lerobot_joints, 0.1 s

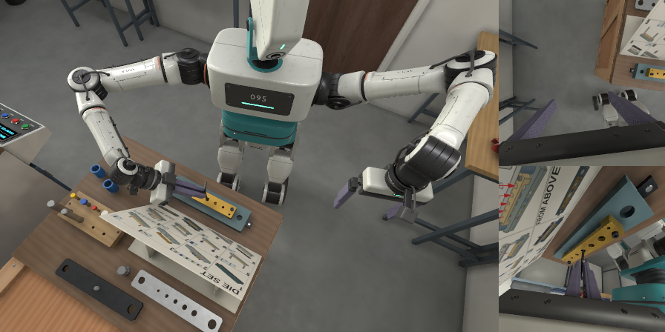R joints 93 64 -105 107 -45 61 103, 385 -139 108, -18 71 -68, -97 -24 1, 6. L joints -21 131 37 99 -52 92 -150, 407 330 298, 0 0 -100, 0 -100 0, 128. Torso joints 286. Base. Camera 678 58 910, -47 -6 -88, -19 98 4
{"right_j1.pos": 93.4, "right_j2.pos": 63.6, "right_j3.pos": -104.7, "right_j4.pos": 107.3, "right_j5.pos": -45.2, "right_j6.pos": 60.7, "right_j7.pos": 102.6, "right_grip.pos": 5, "left_j1.pos": -21.2, "left_j2.pos": 130.7, "left_j3.pos": 36.9, "left_j4.pos": 99.2, "left_j5.pos": -51.5, "left_j6.pos": 92.1, "left_j7.pos": -149.5, "left_grip.pos": 100, "t1.pos": 285.5, "forward.pos": 0.0, "left.pos": 0.0, "turn_left.pos": 0.0}

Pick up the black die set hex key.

{"right_j1.pos": 94.3, "right_j2.pos": 64.1, "right_j3.pos": -107.8, "right_j4.pos": 108.2, "right_j5.pos": -45.0, "right_j6.pos": 57.9, "right_j7.pos": 100.0, "right_grip.pos": 0, "left_j1.pos": -21.1, "left_j2.pos": 130.8, "left_j3.pos": 37.0, "left_j4.pos": 99.0, "left_j5.pos": -51.4, "left_j6.pos": 92.3, "left_j7.pos": -149.6, "left_grip.pos": 100, "t1.pos": 283.9, "forward.pos": -0.2, "left.pos": 0.0, "turn_left.pos": 0.0}
